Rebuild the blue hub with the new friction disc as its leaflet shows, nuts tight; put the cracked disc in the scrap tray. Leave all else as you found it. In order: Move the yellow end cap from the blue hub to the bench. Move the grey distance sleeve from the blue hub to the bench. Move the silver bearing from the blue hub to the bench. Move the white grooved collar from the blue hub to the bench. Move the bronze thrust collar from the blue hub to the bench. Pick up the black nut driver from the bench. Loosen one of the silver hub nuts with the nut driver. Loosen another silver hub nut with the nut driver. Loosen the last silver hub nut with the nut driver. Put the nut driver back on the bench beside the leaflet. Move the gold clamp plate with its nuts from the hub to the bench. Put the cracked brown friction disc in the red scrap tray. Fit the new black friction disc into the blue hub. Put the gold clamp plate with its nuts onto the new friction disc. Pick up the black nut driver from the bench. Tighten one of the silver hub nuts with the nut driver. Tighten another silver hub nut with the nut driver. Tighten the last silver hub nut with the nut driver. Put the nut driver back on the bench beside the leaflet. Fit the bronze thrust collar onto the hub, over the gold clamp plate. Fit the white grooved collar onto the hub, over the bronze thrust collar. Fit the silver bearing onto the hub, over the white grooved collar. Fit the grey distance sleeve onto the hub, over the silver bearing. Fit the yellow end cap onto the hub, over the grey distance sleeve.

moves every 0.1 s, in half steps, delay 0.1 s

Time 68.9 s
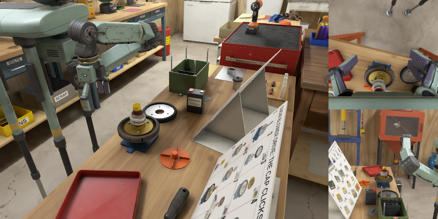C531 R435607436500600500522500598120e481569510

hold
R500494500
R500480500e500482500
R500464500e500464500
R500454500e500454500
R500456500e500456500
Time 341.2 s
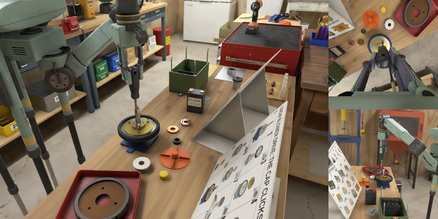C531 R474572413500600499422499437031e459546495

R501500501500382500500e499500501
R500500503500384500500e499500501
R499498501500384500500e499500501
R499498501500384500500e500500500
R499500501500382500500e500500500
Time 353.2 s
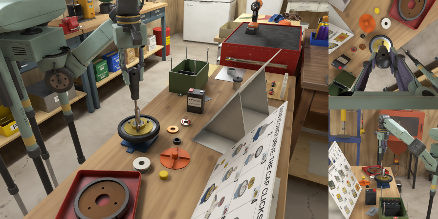C531 R474572412499600499411499455031e459546495

R501500501500382500500e499500504
R500500503500382500500e500500503
R499500504500380500500e500500503
R499500504500382500500e499500501
R499500501500384500500e499500499
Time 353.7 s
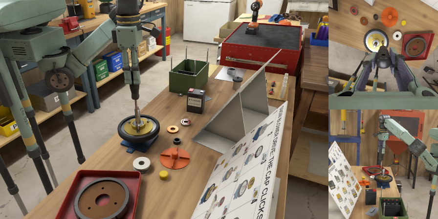C531 R474572413501600499500499400031e458546496

R499498501501384501500e500500497
R499498501501384501500e503500497
R497500503500382500500e501500499
R496502502500392500500e500502500
R497506500500434500500e503504500
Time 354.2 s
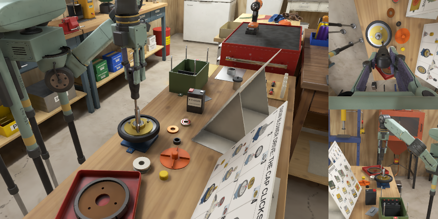C531 R474572413501600500583499445031e459546496

R500512500500474500500
R500510500
hold
hold
R504508498501550501500
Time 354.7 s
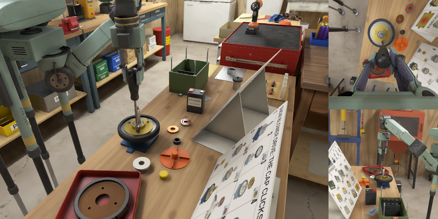C531 R473573414502600500599498483031e459547496

R504508498501600501500
R504508498500618500500e539556484
R504508498499618501500e529544489
R504508498499620501500e515524495
R503508497500620503500e507512498
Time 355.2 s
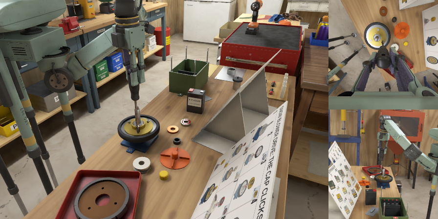C531 R474573413502600499557498418031e465555493

R501508496501622501500e504508498
R500508497501622501500e504506498
R500508497500620503500e503506500
R500508497500622503500e503506500
R499508499501620501500e501502499
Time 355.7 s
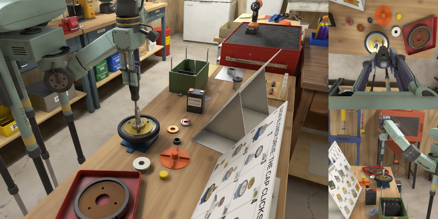C531 R474573413501600498451499413031e466556492

R499508499501620501500e500500500
R499508499501622501500e500500500
R497508500501620501500e499498499
R497508500501620501500e499498499
R499508501501620501500e499498499
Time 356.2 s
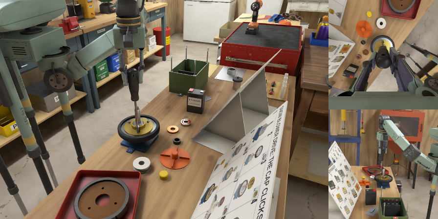C531 R473573412499600499400499504031e466556492

R499508501501618501500e499498501
R499508504501620501500e499498501
R499508504501620501500e499498501
R500508503501622501500e499498501
R500508503503620500500e499498501
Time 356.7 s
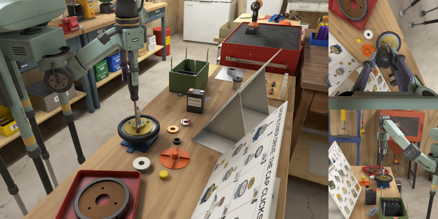C531 R473573412498600500449499586031e465555492

R502508504501620499500e500500503
R502508504500622500500e499502504
R504508504500622500500e500502503
R504508501500622500500e502504504
R504506501500612500500e502502504
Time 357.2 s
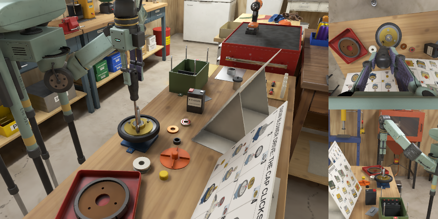C531 R473574413500600501563499577031e465554492

R501500501500566500500
R501492501500510500500e490486505
R500490500500450500500e476466508
R496494499501406499500
R497498497501388499500e474464508
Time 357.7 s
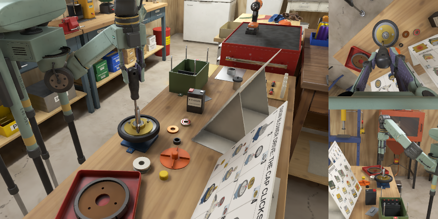C531 R473572414500600502585499552031e462551493

R500498497500382500500e486482504
R500500497500382500500e497496500
R498500496500382500500e501502499
R500500494500384500500e501502499
R501500496500382500500e500502500
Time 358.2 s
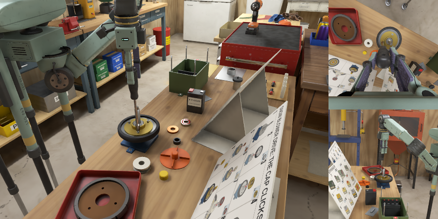C531 R472572413499600502495498600031e459546494

R503500497500382500500e501500501
R504498498500382500500e500500503
R504498498500382500500e500500503
R503500500501382499500e500502503
R503500500501384499500e500500503
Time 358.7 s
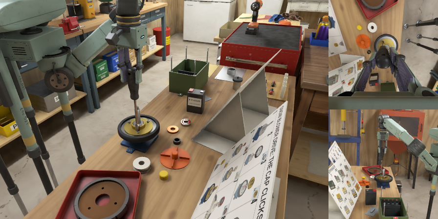C531 R473572412498600500409498540031e459546494

R504500501500382500500e499500504
R504498501500382500500e499500504
R503500503500384500500e499500504
R502500504500382500500e499500504
R502500504500384500500e497500503
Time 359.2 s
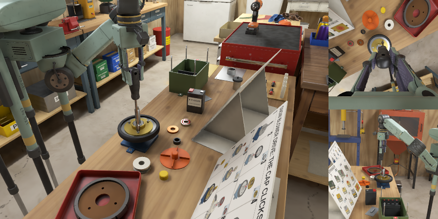C531 R474572412499600498422498437031e459546495

R500498503500382500500e499500501
R500498503500384500500e500500500
R499500504501382501500e500498500
R499500504501382501500e500498500
R497500503501384499500e500500500
